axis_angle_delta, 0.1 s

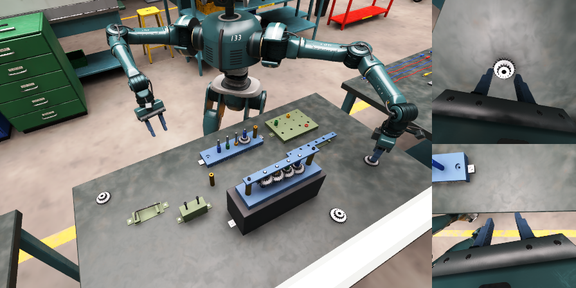R 503 -153 117, 17 29 -94, 87 -50 0, 46. L 280 699 47, -1 0 -100, 98 -21 -1, 46. Base. Camera 1074 381 779, -63 -30 -72, -38 92 -6

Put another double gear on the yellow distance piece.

right position: 0.0 0.0 0.0
left position: 0.0 0.1 -0.4; rotation: 0.97 -0.22 -0.04 0.2
base: 0.0 0.0 0.0
